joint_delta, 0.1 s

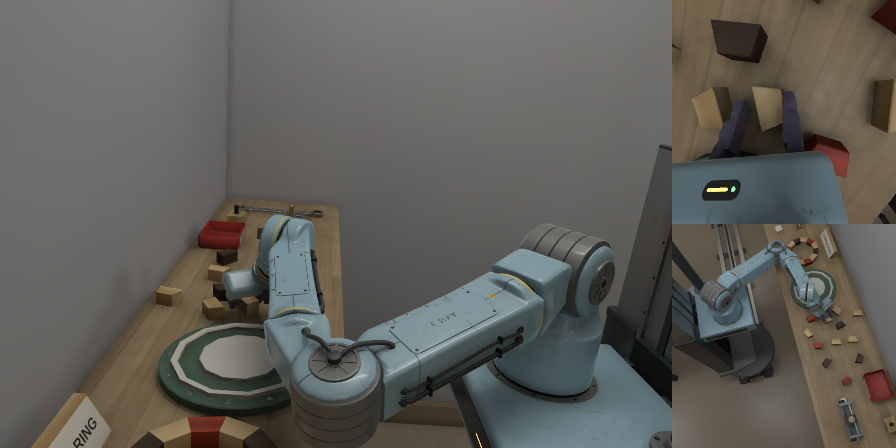R joints -39 103 -97 122 90 80 132, 535 -194 874, 32 -53 -79, -85 -52 1, 40. Torso joints 537. Camera 426 729 1315, -3 -96 -29, -100 1 8

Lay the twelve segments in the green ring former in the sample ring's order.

R500500500500500500500478
